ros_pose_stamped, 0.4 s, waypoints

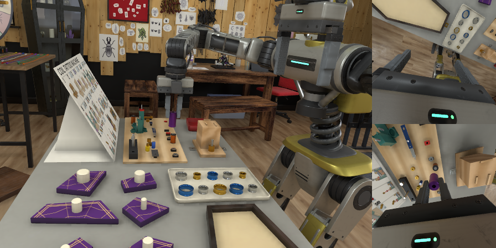R 420 -194 115, 0 0 -100, -98 18 0, 24. L 328 252 319, 0 0 -100, 0 -100 0, 110. Base. Camera 728 706 383, -35 -89 -30, -94 35 7
right_pose: {position: {x: 0.4203, y: -0.1940, z: 0.1147}, orientation: {x: -0.640, y: 0.769, z: 0.000, w: 0.002}}
right_gripper: {position: 0.0238}
left_pose: {position: {x: 0.3283, y: 0.2515, z: 0.3195}, orientation: {x: -1.000, y: 0.000, z: 0.000, w: 0.000}}
left_gripper: {position: 0.1100}
base: {forward: 0.0000, left: 0.0000, turn_left: 0.000}

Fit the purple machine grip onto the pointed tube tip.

right_pose: {position: {x: 0.3260, y: -0.1177, z: 0.1431}, orientation: {x: -0.640, y: 0.768, z: 0.002, w: 0.000}}
right_gripper: {position: 0.0005}
left_pose: {position: {x: 0.3283, y: 0.2516, z: 0.3192}, orientation: {x: -1.000, y: 0.000, z: 0.000, w: 0.000}}
base: {forward: -0.0001, left: 0.0000, turn_left: 0.000}
